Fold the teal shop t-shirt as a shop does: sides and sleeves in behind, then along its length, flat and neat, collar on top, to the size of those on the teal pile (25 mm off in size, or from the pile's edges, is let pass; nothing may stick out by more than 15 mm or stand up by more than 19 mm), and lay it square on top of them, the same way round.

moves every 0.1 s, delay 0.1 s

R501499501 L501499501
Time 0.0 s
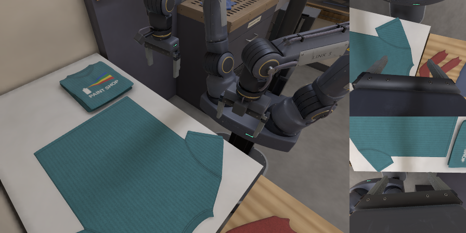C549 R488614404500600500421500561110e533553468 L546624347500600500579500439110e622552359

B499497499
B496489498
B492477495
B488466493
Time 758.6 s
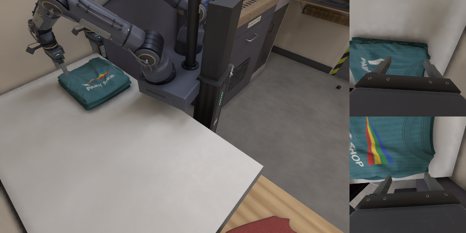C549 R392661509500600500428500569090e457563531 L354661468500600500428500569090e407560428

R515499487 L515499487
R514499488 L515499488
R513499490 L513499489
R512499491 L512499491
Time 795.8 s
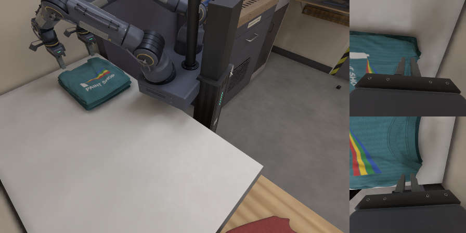C549 R379666515500600500428500569014e449577530 L347666482499600500427500569014e401568440

R522493499 L504493480
R518496499 L504495484
R511498500 L503497490
hold
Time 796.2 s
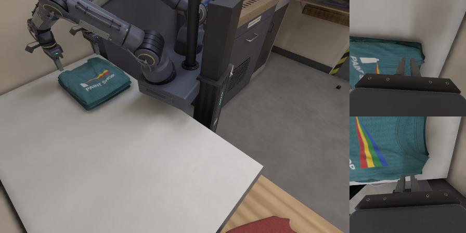C549 R387663514500600500428499569014e454568532 L348663474499600500427500569014e403564434

hold
hold
R505499496 L506499496
R509498492 L510499492
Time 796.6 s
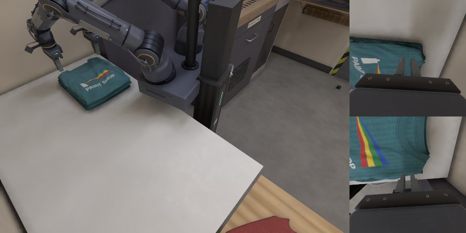C549 R387663514500600500428500569014e455568533 L349663473499600500427500569014e403564433

R513498489 L513498489
R515498489 L514499488
R516499487500499500500 L515499487500501499500
R516498486 L516498486
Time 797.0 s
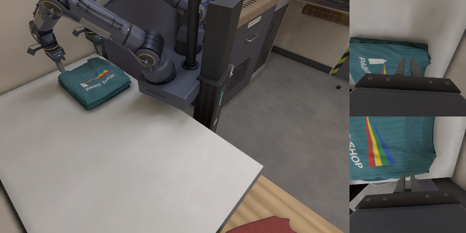C549 R392663509500600500428500569014e456564531 L354663468499600500427500569014e406561430

R517498485 L517498486
R517498486 L517498486
R516499487 L516498487
R515499488 L515498487
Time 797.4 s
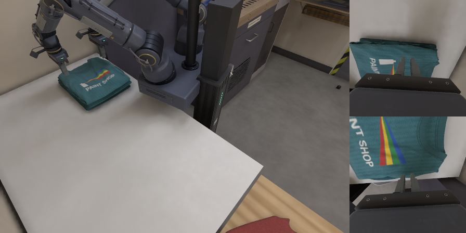C549 R399663503500600500427499568014e459560528 L360663462500600500428500569014e410557426

R514499489 L514499489
R511498491 L511499491
R507499495499500500500 L507499496
L503499499
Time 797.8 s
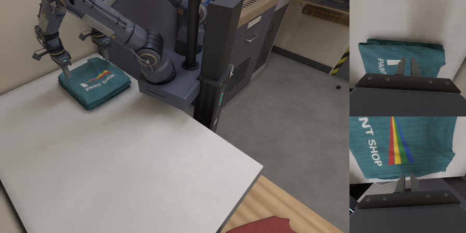C549 R403662499500600500427499568014e461557526 L365662458500600500428500569014e413553422

hold
hold
R505500499 L500500497502500498500
R508501497 L498500494504500497500
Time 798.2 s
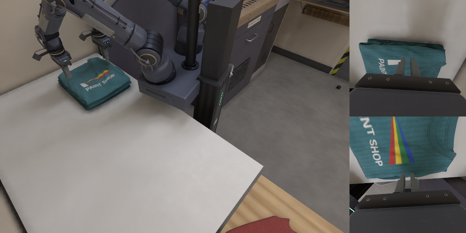C549 R404662498500600500427500568014e461557527 L365663458501600500428500569014e413553422

R510503496 L497501492505500496500
R511504496 L497502491505500495500
R512505496 L497503491506500494500
R511505496500501500500 L496504491507499495500
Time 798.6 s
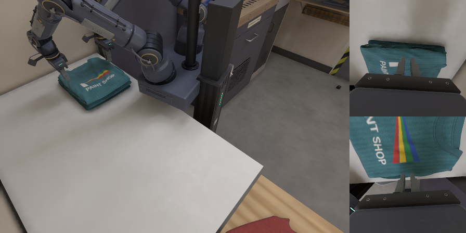C549 R408664497500600500427500568014e462556526 L363664454508599507428500569014e412556418

R511506496 L496505490507499494500
R510507496 L497506490507500494500
R508508496 L497507491507500494500
R507508497 L498507492507500494500
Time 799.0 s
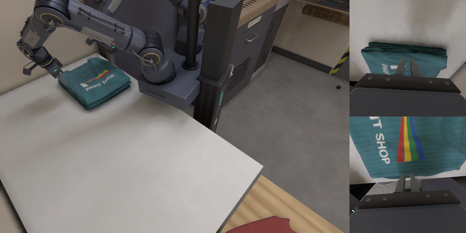C549 R412667495500600500428500569014e462556524 L361666450516597518428500569014e409562413

R505508498 L499508493507500494500
R504509499 L499508494506500494500
R503510498 L500509494506500494500
R501510498 L500510495506500495500
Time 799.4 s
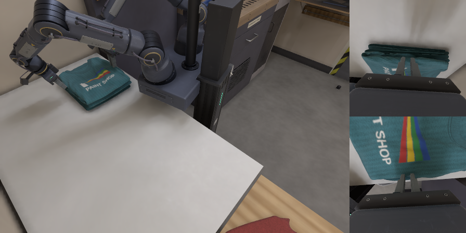C549 R413671494500600500428500569014e461557523 L360670447525593527428500569014e406570408

R501509499 L501511496506500495500
R501508500 L501512496505500495500
R500507500 L501512497505500495500
R500506500 L501510498504500496500
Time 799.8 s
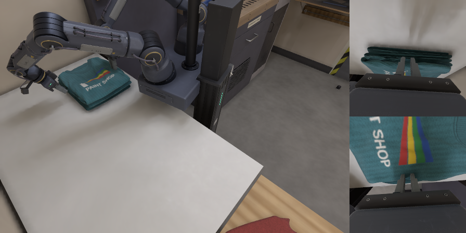C549 R413675493500600500428500569014e459559522 L360675445533588534428500569014e403578405

R501505500 L502509499503500497500
R501505500 L502508500503500498500
hold
L502501500
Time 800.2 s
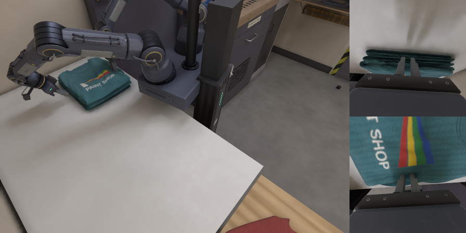C549 R413678493500600500428500569014e458561521 L360680444536585539428500569014e400584404

L502499500500500500500
hold
hold
hold
R502502500501500500500
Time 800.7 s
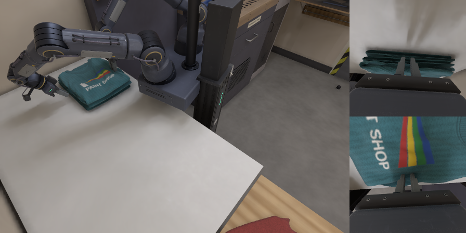C549 R413678493500600500428500569014e458561521 L360680444537585539427500569014e400585404

R502503500
R501503500
hold
R502503501
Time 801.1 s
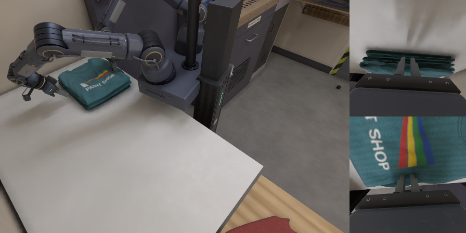C549 R413678493500600501428500569014e458562520 L360680444537585539428500569014e400585404

R502503501
R502503500
R502503500
R502504500
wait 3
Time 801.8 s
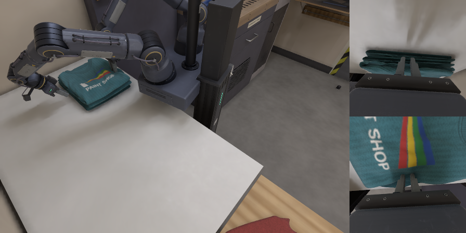C549 R413679493500600501428499569014e458562520 L360680444537585539428500569014e400585404

R502504501 L502499502
L503498503
L504498504
L505499504
L505499504
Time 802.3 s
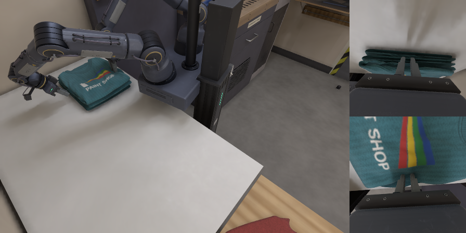C549 R413679493500600500428499569014e458562520 L361679445537585539428500569014e400584404

L505499504
L505499505
L504499505
L504499504
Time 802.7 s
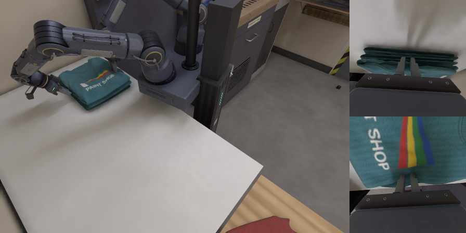C549 R413679493500600500428500569014e458562520 L362680447537585539428500569014e401583404

L505499504
L505499504
L505499504
L505499504
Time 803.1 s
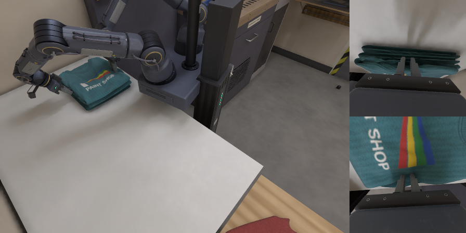C549 R413679493500600500428500569014e458562520 L364680448537585539427500569014e401582404

L505499504
L503499503
hold
hold
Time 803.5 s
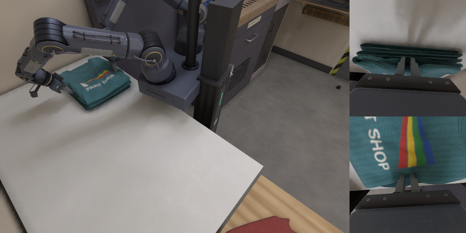C549 R413679493500600500428500569014e458562520 L365680450537585539427500569014e401581404

hold
L500499498
L498499496
L496499494499500500500
L496499494
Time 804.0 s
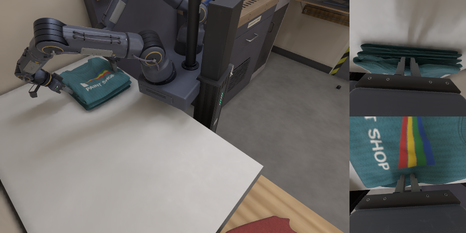C549 R413679493500600500428500569014e458562520 L365679449537585539428500569014e401582404

L497498494
L498498493
L499499492
L502499492
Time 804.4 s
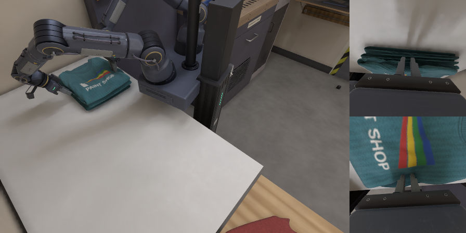C549 R413679493500600500428500569014e458562520 L363679446537585538428500569014e401583404

L506499489
L510499486
L513499484
L515499483
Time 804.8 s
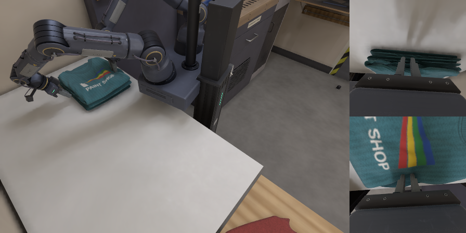C549 R413679493500600500428500569014e458562520 L365679441537585538428500569014e403582401

L515499484
L516499485
L517500487
L517500488
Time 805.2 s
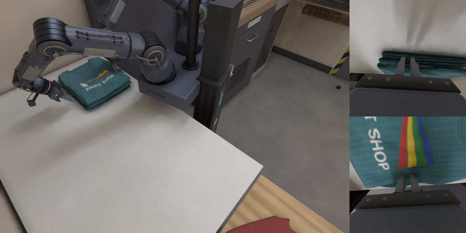C549 R413679493500600500428500569014e458562520 L371679434537585538427500569014e407578397

L515499490
L512499493
L509500498
L507500501
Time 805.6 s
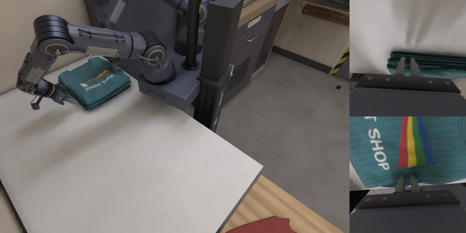C549 R413679493500600500428500569014e458562520 L376679430536585538427500569014e410575394

L506499503
L506499504
L506499505
L505499505
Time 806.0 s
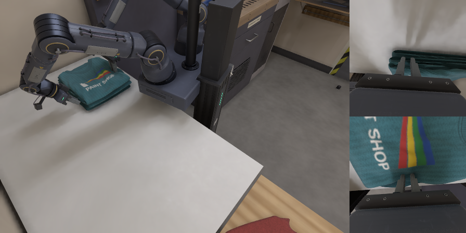C549 R413679493500600500428500569014e457562520 L379680430537585538427500569014e411574394

L505499504
L504499504
L504499503
L503500503
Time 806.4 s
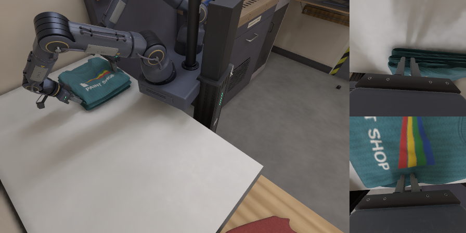C549 R413679493500600500428500569014e458562520 L381680432537585538428501569014e411573394

L503500503
L504499503
hold
L503499502
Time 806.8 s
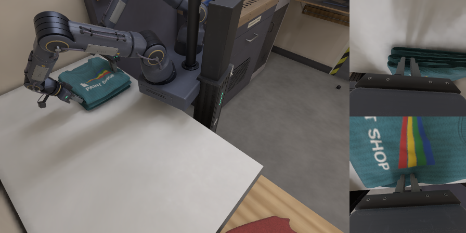C549 R413679493500600500428500569014e458562520 L382680433537585538428501569014e411573394

hold
hold
hold
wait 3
R502501500 L499499498
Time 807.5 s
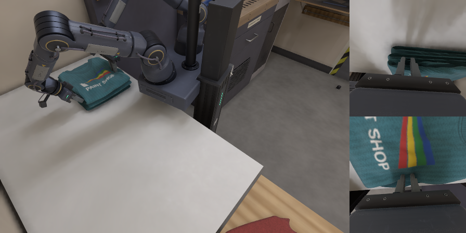C549 R413679493500600500428500569014e458562520 L382680434537585538428501569014e411573394

R502498500 L497499496
R502495500 L496498496
R502492500 L497497496500501501500
R502490501499499500500 L496496495
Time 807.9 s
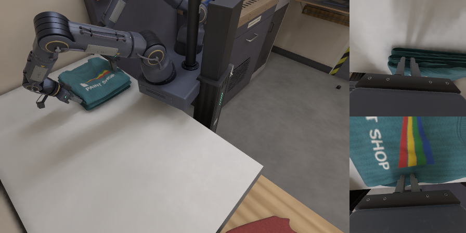C549 R413677493500600501428500569014e458561520 L380679432537585538428500569014e411573394

R502490501 L496495495499500501500
R501491502 L497494497
R500492502 L498493499498500502500
R496492506 L497490501496500504500
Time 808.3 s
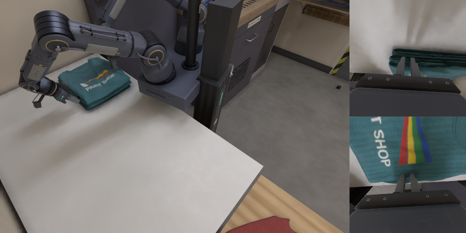C549 R413674493500600500427500568014e460559522 L378678430536586537428500569014e412573394

R492493511 L496486502494500506500
R490495514 L494484502492500508500
R489497515 L494483503491500509500
R489499516 L494485503491500509500
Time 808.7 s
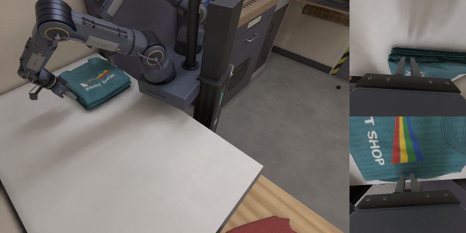C549 R409671498500600500427500568014e460559525 L376672431527592528428500569014e414566397

R489502515 L495487503491500508500
R490505514 L498489505492500507500
R491506513 L501490508493500507500
R495507509 L504491510493500507500
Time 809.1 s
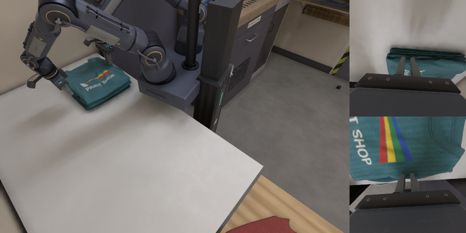C549 R404673504500600500427500568014e458562529 L374667433516597517428500569014e418557402

R498507504 L505492512493500506500
R500507501 L507493513494500506500
R500507500 L507494513495500505500
R501507500 L508494513495500505500
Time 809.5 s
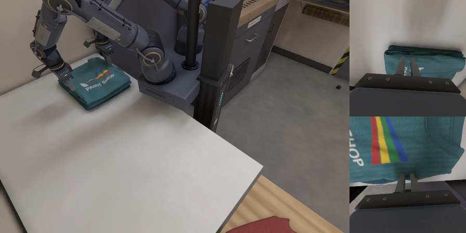C549 R403676506500600500427500568014e456564530 L376664438507599508428500569014e421551408

R501507500 L509495513495500504500
R501506500 L508496512496500504500
R500505499 L507497510497500503500
L505498506498500502500
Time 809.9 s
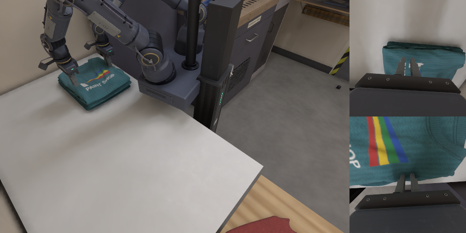C549 R402679505500600500427500568014e455566529 L379662443501600501428500569014e424547413

hold
R501501500
hold
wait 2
R501501500500501500500
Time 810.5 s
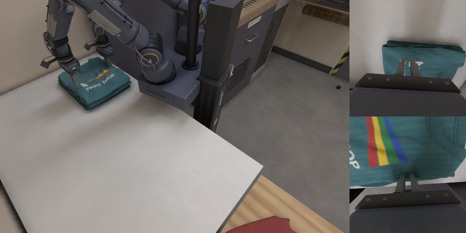C549 R402679505500600500427500568014e455567529 L379662444500600500428500569014e424546414

R501500500
hold
R501502499
R501503499
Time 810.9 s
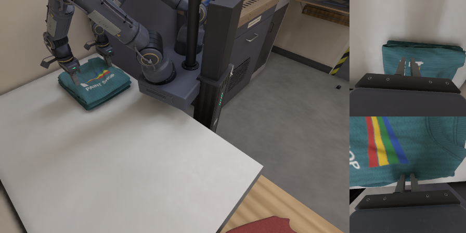C549 R402679505500600500428500569014e455567529 L379662444500600500428500569014e424546414

R501503500
hold
R501504500
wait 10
R501499499
R501494499
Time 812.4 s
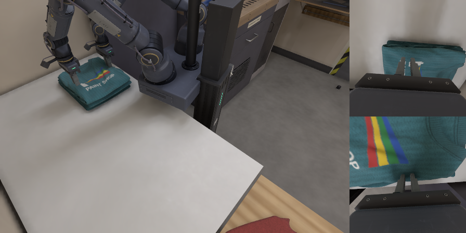C549 R402679505500600500428500569014e454567529 L379662444500600500428500569014e424546414

R501489500
R501484500
R501482500
R501483499
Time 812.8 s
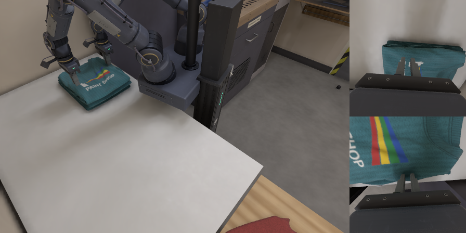C549 R402674505500600500428500569014e456565529 L379662444500600500428500569014e424546414

R501483497
R501483495
R501486493
R500487492
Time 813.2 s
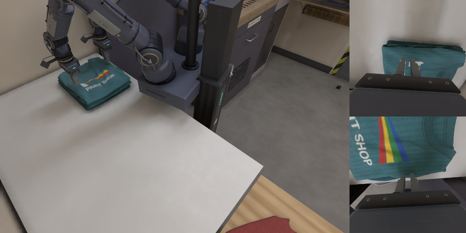C549 R402668504500600500428500569014e458561529 L379662444500600500428500569014e424546414

R500489491
R501491492
R502495495
hold
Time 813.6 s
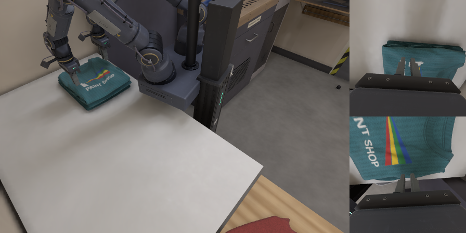C549 R402664500500600500428500569014e460559527 L379662444500600500428500569014e424546414

hold
hold
R505499497 L497499504
R509499493 L493499508
R512498490500500501500 L490499511
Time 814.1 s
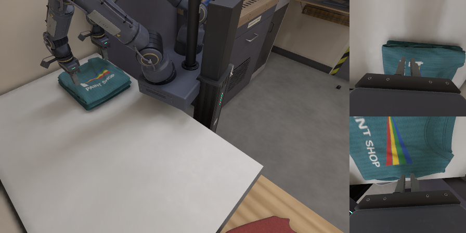C549 R402663499500600500428500569014e460559527 L379662444500600500428500569014e424546414

R514498489 L489499512
R516498488 L488499514
R517499486 L486499515
R517498486 L485498515
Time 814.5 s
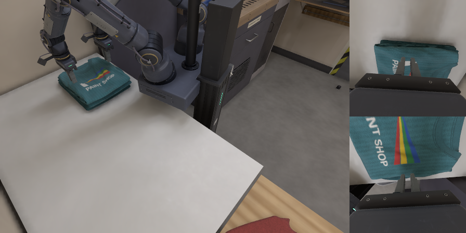C549 R408663494500600500428500569014e462556524 L374662450500600500428500569014e419549416

R518498485 L485498516
R518498485 L485498516
R518498486 L485499516
R516498487 L486499515500499500500
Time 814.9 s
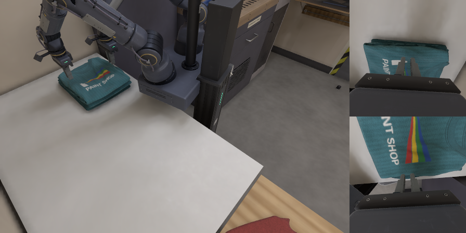C549 R414663488500600500428500569014e465553521 L367662456500600500428500569014e415552420

R515498488 L487499513
R513498489 L489498511
R511498491 L492499509
R507499495 L496499506
